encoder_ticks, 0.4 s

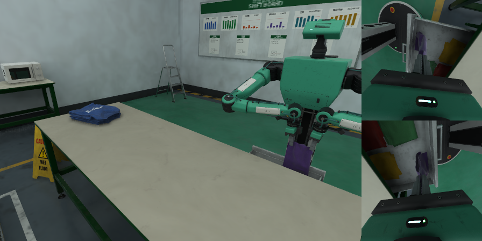R joints 63 18 -93 122 68 -88 15, 320 25 880, -13 8 -99, -99 1 13, 3. L joints 57 45 -86 136 67 -88 -1, 321 131 890, -13 -9 -99, 99 -1 -12, 3. Torso joints 687. Base. Camera 1565 293 1459, -68 -64 -37, -69 73 0
2759,2255,992,3439,2818,1045,2216,3,2697,2560,1075,3594,2813,1046,2037,3,687,0,0,2048

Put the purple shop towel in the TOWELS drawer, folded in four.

2754,2251,905,3408,2576,1070,2225,3,2651,2559,1021,3560,2532,1108,2033,1,687,0,0,2048
